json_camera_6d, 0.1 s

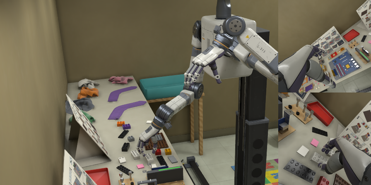R 47 306 1803, 7 94 33, -96 15 -23, 39, tips 15 20 124, 23 73 126, 6 74 125, -10 40 66, -21 39 59. L 231 -36 1269, 7 94 34, 98 -12 14, 96, tips 15 12 123, 21 -106 124, 4 -106 125, -13 -107 122, -28 -104 102. Base. Camera 948, -7 -94 -34
{"right": {"position": [0.047, 0.306, 1.803], "rotation": [0.263, 0.305, -0.915, -0.962, 0.151, -0.226], "gripper": 0.039, "thumb": [0.015, 0.020, 0.124], "index": [0.023, 0.073, 0.126], "middle": [0.006, 0.074, 0.125], "ring": [-0.010, 0.040, 0.066], "little": [-0.021, 0.039, 0.059]}, "left": {"position": [0.231, -0.036, 1.269], "rotation": [-0.169, -0.323, 0.931, 0.983, -0.121, 0.136], "gripper": 0.096, "thumb": [0.015, 0.012, 0.123], "index": [0.021, -0.106, 0.124], "middle": [0.004, -0.106, 0.125], "ring": [-0.013, -0.107, 0.122], "little": [-0.028, -0.104, 0.102]}, "base": [0.000, 0.000, 0.000]}

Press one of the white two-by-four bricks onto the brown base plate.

{"right": {"position": [0.048, 0.311, 1.806], "rotation": [0.262, 0.305, -0.916, -0.962, 0.151, -0.226], "gripper": 0.039, "thumb": [0.015, 0.019, 0.124], "index": [0.023, 0.073, 0.126], "middle": [0.006, 0.074, 0.126], "ring": [-0.010, 0.040, 0.066], "little": [-0.021, 0.040, 0.059]}, "left": {"position": [0.231, -0.036, 1.269], "rotation": [-0.169, -0.322, 0.931, 0.983, -0.121, 0.136], "gripper": 0.096, "thumb": [0.015, 0.012, 0.123], "index": [0.021, -0.106, 0.124], "middle": [0.004, -0.106, 0.125], "ring": [-0.013, -0.107, 0.122], "little": [-0.028, -0.104, 0.102]}, "base": [0.000, 0.000, 0.000]}
